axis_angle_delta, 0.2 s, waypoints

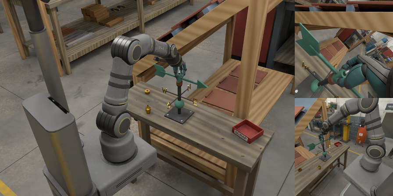R 547 128 988, 1 0 -100, 99 16 1, 16, tips 13 23 105, 18 52 106, 3 51 105. Base. Camera -363 -721 1758, 51 63 -58, 74 -67 -6

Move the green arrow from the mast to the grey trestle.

position: 0.0 0.0 1.0; gripper: 0.1; thumb: 0.1 1.5 -0.4; index: -0.1 -1.3 -0.4; middle: 0.0 -0.6 -0.2
base: 0.0 -0.1 0.0
